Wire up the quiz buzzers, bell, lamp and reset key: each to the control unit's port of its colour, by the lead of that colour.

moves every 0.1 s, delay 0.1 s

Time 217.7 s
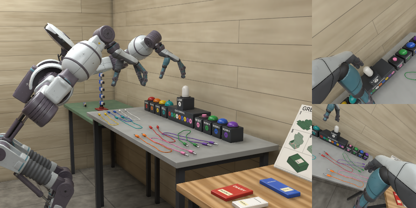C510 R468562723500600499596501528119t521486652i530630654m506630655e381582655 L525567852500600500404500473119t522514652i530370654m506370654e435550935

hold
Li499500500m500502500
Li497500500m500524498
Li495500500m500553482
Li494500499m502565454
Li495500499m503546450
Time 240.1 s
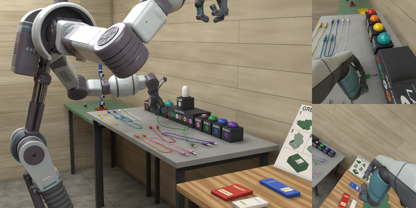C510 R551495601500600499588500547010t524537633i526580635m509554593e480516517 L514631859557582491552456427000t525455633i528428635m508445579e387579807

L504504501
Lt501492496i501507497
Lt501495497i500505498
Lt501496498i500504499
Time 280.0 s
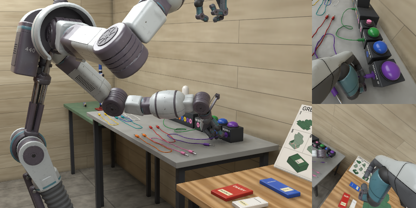C510 R550495600500600499588500547010t524537633i526580635m509554593e480516517 L585637744567574494542456420000t521451631i528436635m509444579e449590747

hold
L504498503
L500498501
L500499500t507478487
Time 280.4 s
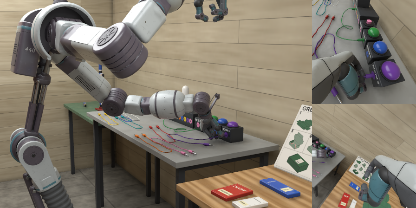C510 R550495601500600499588500547010t524537633i526580635m509554593e480516517 L585637744567574494542456420000t521451631i528436635m509444579e448590747

Lt507478487
Lt505485492i503514489m500501503
Lt504500499i500498497m500500507
Lt503511502i498486500m500501512
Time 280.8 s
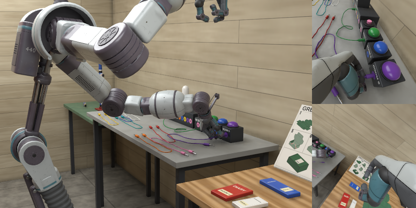C510 R551495601500600499588500547010t524537633i526580635m509554593e480516517 L584637744567574494542456421000t521451631i528436635m509445580e448590747

Lt503513503i497484501m500501510
L500499501t503513503m500500503
Lt501505501i499496501m500500503
Lt501500500
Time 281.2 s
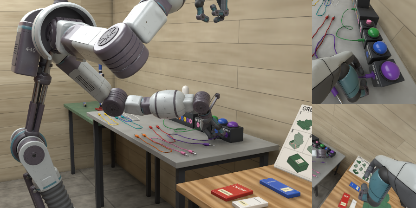C510 R551495601500600499588500547010t524537633i526580635m509554593e480516517 L585637744566575494542456421010t524463634i526420635m509446591e449590747

L499498500i500501500m499500503
L496493502t500499499
L492487503
L487482501502500501500
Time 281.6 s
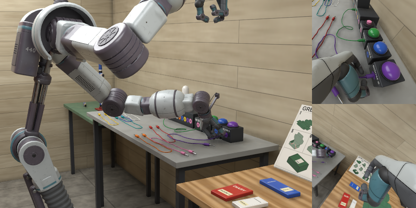C510 R551496601500600499588501547010t524537633i526580635m509554593e480516517 L584636744566575494542456421010t525464633i526420636m508446593e448590748

L483481497504500502500m500500499e493502509
L478480492506500503500e493502508
L476479489507500504500e494503506
L479482490506500504500e496502503
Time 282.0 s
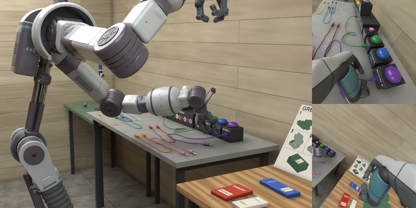C510 R551495601500600499588500547010t524537633i526580635m509554593e480516517 L577628743565576497543461419010t525463633i526420636m508446593e445592751

L484488493505500503500e497501502
L492493497
hold
L500500500
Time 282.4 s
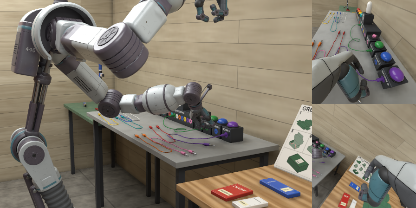C510 R551495601500600499588500547010t524537633i526580635m509554593e480516517 L569623740562579503544468416010t525463633i526420636m508446593e443593752

hold
hold
hold
L492495508501502501500
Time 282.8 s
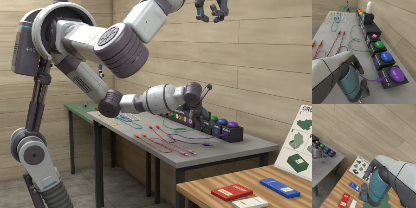C510 R551495601500600499588500547010t524537633i526580635m509554593e480516517 L570623740561579503544468416010t525463633i526420636m508446593e443593752

L483491518501504501500
L473486529501506501500e475503535
L466483535502508502500e469502542
L463480538503509502500e465499545
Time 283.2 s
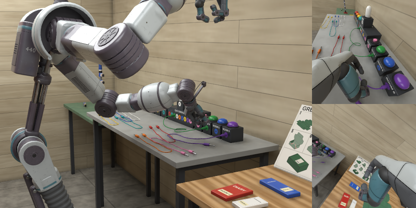C510 R551496601500600500588500547010t524537633i526580635m509554593e480516517 L561619748560580500539471413010t525464633i526420636m508446593e437594760

L462480538502509502500e463497544
L463480538502509502500e462494543
L462482538503509503500e461492542
L462481538503509503500e460489541
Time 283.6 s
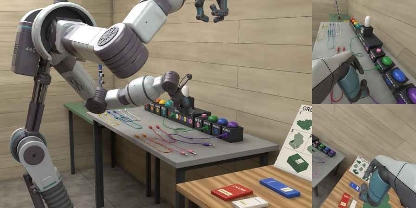C510 R551495601500600500588500547010t524537633i526580635m509554593e480516517 L543610766557582496527476407010t525464633i526420636m508446593e418592782

L463480538502509502500e459486540
L463480538502509502500e457484538
L462481538503509502500e455482537
L462481538503509502500e453479535
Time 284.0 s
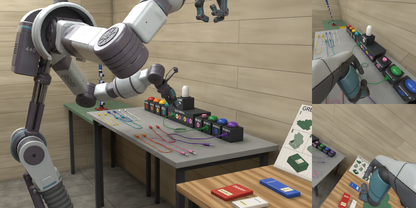C510 R551495601500600500588500547010t524537633i526580635m509554593e480516517 L529603779555583492517480404010t525464633i526420636m508446593e404587795

L463480538503509502500e452476534
L463480538503509501500e451473532
L462482538503509501500e449471530
L462480538503509501500e447467527
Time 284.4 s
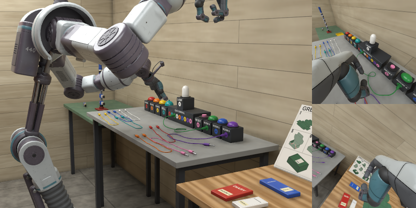C510 R551496601500600500588500547010t524537633i526580635m509554593e480516517 L512594797552585489503485401010t525464633i526420636m508446593e379575812

L463479538503509501500e446462525
L463480538503509501500e445458522
L462482538502509501500e444454520
L462480538503509501500e444448517
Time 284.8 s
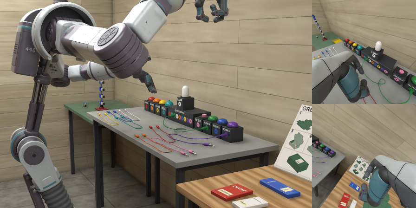C510 R551495601500600500588500547010t524537633i526580635m509554593e480516517 L496586813549586486490489401010t525464633i526420636m508446593e356558821

L462480538503508501500e445441514
L463480537503508500500
L464482536503508500500
L466483534503508500500
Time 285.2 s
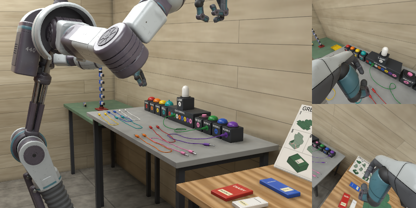C510 R551495601500600499588500547010t524537633i526580635m509554593e480516517 L480578828547587485478494403010t525464633i526420636m508446593e334532825

L468482533502508501500
L468483532502508501500
L467482533502508500500e475410488
L469484531502507500500e480422485
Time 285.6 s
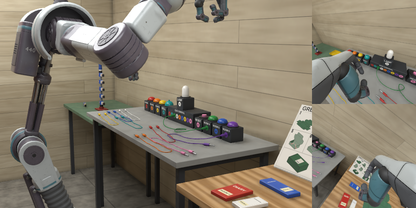C510 R551495601500600499588500547010t524537633i526580635m509554593e480516517 L468572839544588483469497405010t525464633i526420636m508446593e323506824

L474487525502505499500
L483490517502503499500
L492498508
hold
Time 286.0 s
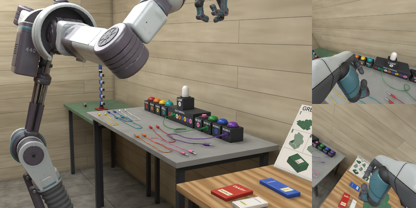C510 R550495601500600499588500547010t524537633i526580635m509554593e480516517 L459567848544588482462500407010t525464633i526420636m508446593e317481819

hold
hold
hold
hold
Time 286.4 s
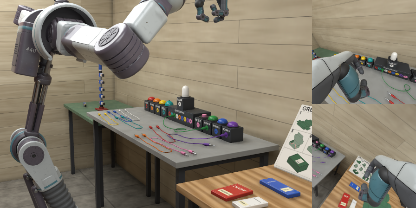C510 R551495601500600499588500547010t524537633i526580635m509554593e480516517 L459567849544588482463500407010t525464633i526420636m508446593e317480819

B500501500
B500503500
B500505500
B500507500
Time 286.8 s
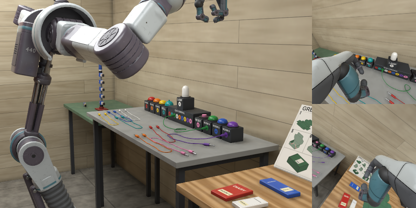C510 R550495601500600499588500547010t524537633i526580635m509554593e480516518 L459567849544588483463500407010t525464633i526420636m508446593e317480819

B500509500
B500511500
B500513500
B500515500
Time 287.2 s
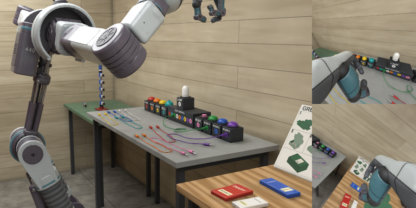C510 R548495606500600499588500547010t524537633i526580635m509554593e478516522 L456567853544588483463500407010t525464633i526420636m508446593e315480824

B500517500
B500519500
B500521500
B500522500
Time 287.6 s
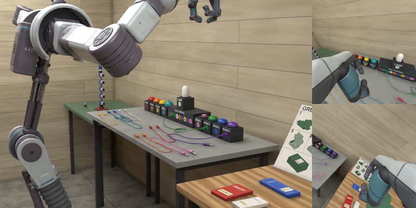C510 R545495611500600499588500547010t524537633i526580635m509554593e475516527 L453567859544588483463500407010t525464633i526420636m508446593e312480828

B500524500
B500526500
B500528500
B501529500
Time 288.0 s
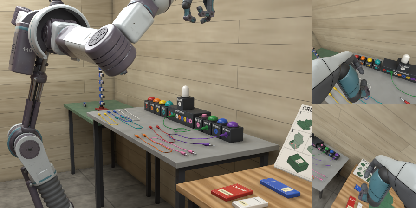C510 R540495622500600499588500547010t524537633i526580635m509554593e469516538 L448567869544588483463500407010t525464633i526420636m508446593e306480840

B501530499
B500532499
B500534500
L499500500 B500535500
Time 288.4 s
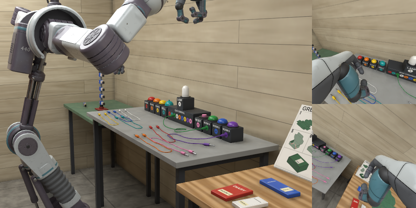C510 R534496633500600499589500547010t524537633i526580635m509554593e463516550 L442567881544588482462500407010t525464633i526420636m508446593e301480852

B500536500
B500537500
B500538500
B500539500
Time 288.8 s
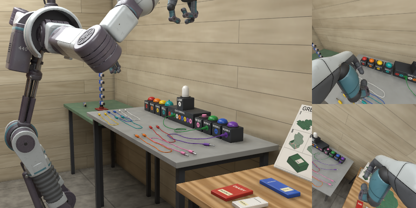C510 R527495645500600499589500547010t524537633i526580635m509554593e458516560 L436567893544588482462500407010t525464633i526420636m508446593e295480862

B500540500
B500540500
B500541499
B500542499
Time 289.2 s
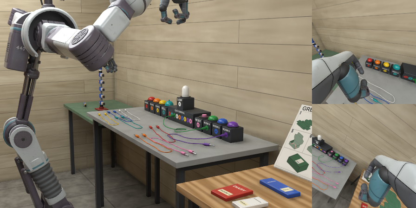C510 R519495662500600499589500546010t524537633i526580635m509554593e448516578 L427567910544588482462500407010t525464633i526420636m508446593e286480880

B501542500
B501542500
B500542500
B500543500
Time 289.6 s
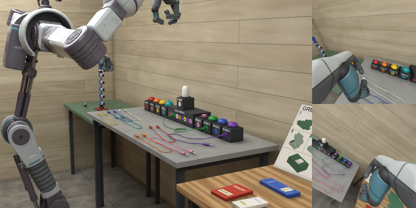C510 R511495678500600499589500546010t524537633i526580635m509554593e440516594 L420568925544588482462500407010t525464633i526420636m508446593e278480896

B500543500
B500543500
B500542500
B500542500
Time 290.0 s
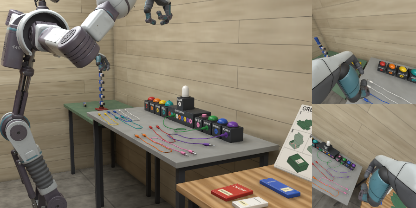C510 R503495691500600499589500546010t524537633i526580635m509554593e434516606 L412567939544588482462500407010t525464633i526420636m508446593e272480908

B500541500
B500541499
B501541499
B501540500
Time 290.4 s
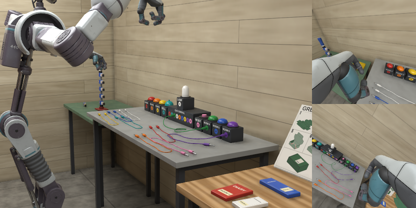C510 R494495708500600499589500546010t524537633i526580635m509554593e424516625 L404567956544588482462500407010t525464633i526420636m508446593e262480927

B500539500
B500538500
B500537500
B500536500
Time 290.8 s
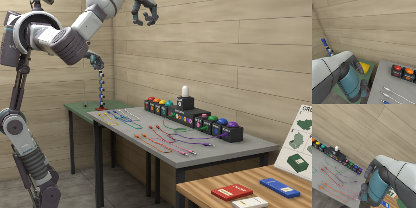C510 R488495721500600499589500546010t524537633i526580635m509554593e418516636 L398568969544588482462500407010t525464633i526420636m508446593e257480938

B500535500
B500534500
B500532500
B500531500
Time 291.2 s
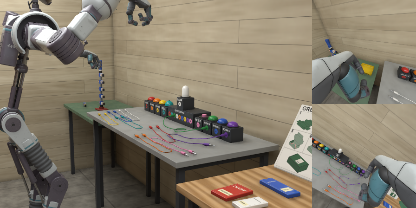C510 R481495734500600499589500546010t524537633i526580635m509554593e411516649 L391567982544588482462500407010t525464633i526420636m508446593e250480951

B500529500
B500528500
B500526499
B500524499
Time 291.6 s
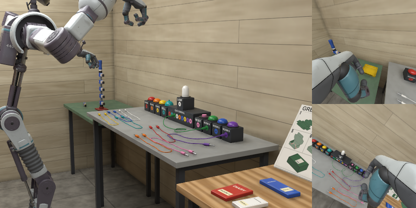C510 R475495746500600499589500546010t524537633i526580635m509554593e404516662 L385567994544588482462500407010t525464633i526420636m508446593e243480964

B500523500
B500521500
B500519500
B500517500
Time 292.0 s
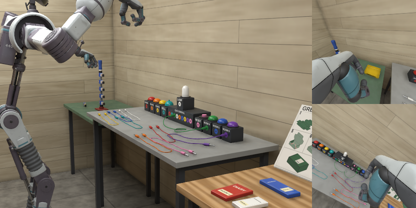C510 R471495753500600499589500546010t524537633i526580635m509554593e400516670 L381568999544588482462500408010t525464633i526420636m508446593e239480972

B500515500
B501513500
B501511500
B500509500
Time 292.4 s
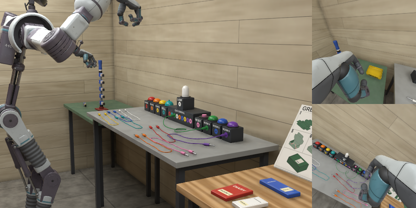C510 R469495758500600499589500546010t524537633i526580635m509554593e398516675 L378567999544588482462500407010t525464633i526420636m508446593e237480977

B500507500
B500505500
B500503500
hold
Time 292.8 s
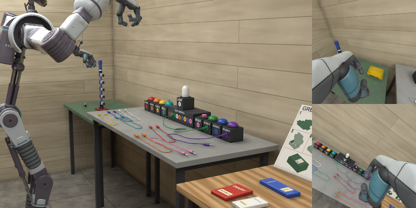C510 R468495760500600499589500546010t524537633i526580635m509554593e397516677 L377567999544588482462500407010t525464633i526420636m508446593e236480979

hold
hold
hold
R501502500
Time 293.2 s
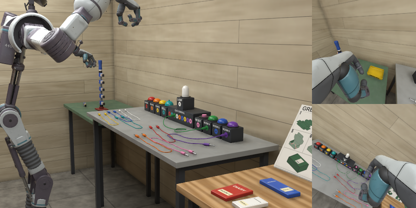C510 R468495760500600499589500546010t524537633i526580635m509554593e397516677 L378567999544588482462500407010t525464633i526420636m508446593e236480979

R503506499501501501500
R506510498502502501500
R509514496502503501500
R511518496502503502500e500519502
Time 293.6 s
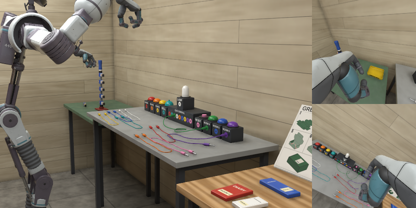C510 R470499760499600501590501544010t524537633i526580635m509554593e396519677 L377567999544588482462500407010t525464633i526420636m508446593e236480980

R512522497503503502500e502523505
R513525498504504502500e502526506
R515530499504504503500e502528507
R516534501504504503500e502531509
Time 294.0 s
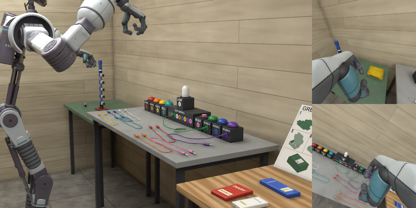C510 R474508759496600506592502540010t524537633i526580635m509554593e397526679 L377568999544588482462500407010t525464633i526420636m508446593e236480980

R518537504504504503500e503533511
R518541507504505503500e503535513
R518544512505504504500e505538516
R518546517505504504500e506539520
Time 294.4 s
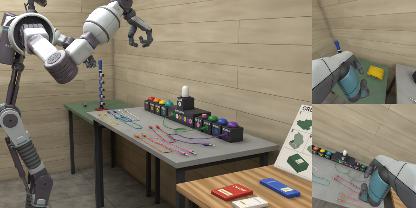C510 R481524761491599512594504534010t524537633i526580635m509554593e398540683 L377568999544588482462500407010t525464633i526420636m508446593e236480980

R518550523504503504500e507541523
R518549529504503503500e508540527
R516551536504502504500e509541531
R514550543504501504500e511540535
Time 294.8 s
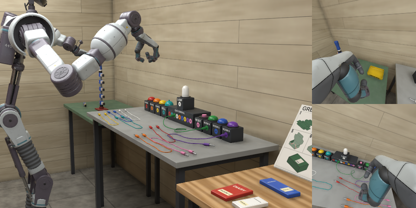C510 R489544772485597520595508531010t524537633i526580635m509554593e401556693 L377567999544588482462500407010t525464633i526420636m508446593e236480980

R513549550504500503500e511539538
R511548558504500503500e512538541
R508544566504499502500e513536545
R504543573503499502500e513533548
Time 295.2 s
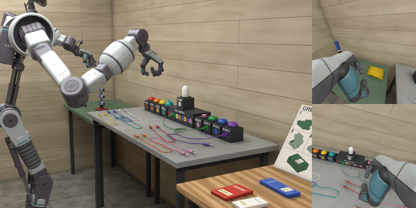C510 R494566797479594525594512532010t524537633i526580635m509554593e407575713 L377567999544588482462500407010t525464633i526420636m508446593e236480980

R501540579503499501500e513530551
R498536585503498501500
R494534590503498501500
R490532595504499500500e511521555
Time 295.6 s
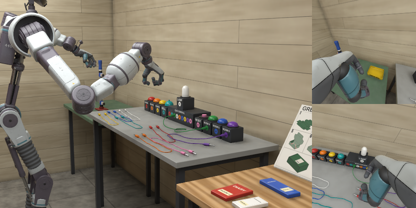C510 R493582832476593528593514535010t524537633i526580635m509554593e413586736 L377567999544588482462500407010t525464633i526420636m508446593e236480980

R485531598504500499500e508517554
R481531597504501499500e507514553
R478529593504502499500e506511550
R476530587503502500500e504509546
